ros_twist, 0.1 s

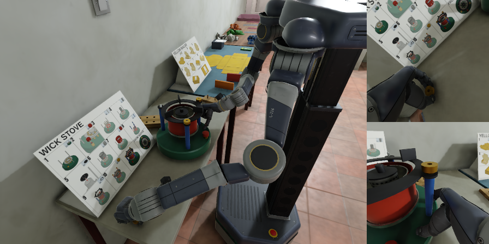R 378 -10 71, 44 41 -80, 74 -66 6, 76, tips 16 2 125, 23 92 126, 7 92 126, -10 41 66, -21 39 59. L 528 498 15, 0 0 -100, -93 37 0, 21, tips 15 -27 125, 24 -61 126, 6 -64 125, -10 -40 66, -22 -39 59. Base. Camera 264 828 700, 18 -78 -59, -98 -20 -4

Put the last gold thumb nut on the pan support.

right_twist: {linear: {x: 0.000, y: 0.000, z: 0.000}, angular: {x: 0.00, y: 0.00, z: 0.00}}
right_gripper: {position: 0.075}
right_thumb: {thumb_x: 0.000, thumb_y: 0.000, thumb_z: 0.000}
right_index: {index_x: 0.000, index_y: 0.000, index_z: 0.000}
right_middle: {middle_x: 0.000, middle_y: 0.000, middle_z: 0.000}
right_ring: {ring_x: 0.000, ring_y: 0.000, ring_z: 0.000}
right_little: {little_x: 0.000, little_y: 0.000, little_z: 0.000}
left_twist: {linear: {x: -0.002, y: 0.000, z: 0.017}, angular: {x: -0.01, y: 0.00, z: 0.09}}
left_gripper: {position: 0.006}
left_thumb: {thumb_x: 0.009, thumb_y: -0.040, thumb_z: -0.007}
left_index: {index_x: -0.008, index_y: 0.040, index_z: 0.003}
left_middle: {middle_x: 0.000, middle_y: -0.022, middle_z: -0.015}
left_ring: {ring_x: 0.000, ring_y: 0.000, ring_z: 0.000}
left_little: {little_x: 0.000, little_y: 0.000, little_z: 0.000}
cmd_vel: {linear: {x: 0.000, y: 0.000}, angular: {z: 0.00}}
